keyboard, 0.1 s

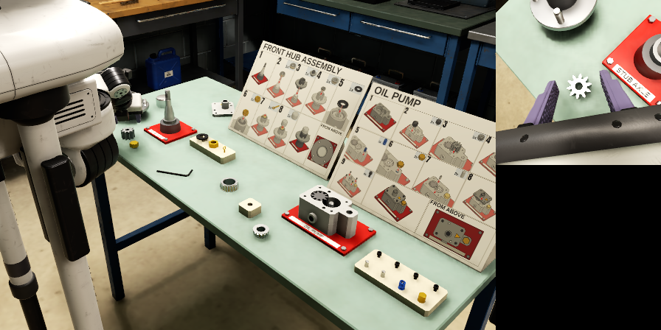R -367 651 1368, -8 77 63, 99 -1 14, 58. Base. Camera 717, 0 51 86, 100 -1 0

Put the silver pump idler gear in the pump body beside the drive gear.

> a1 f3 w1
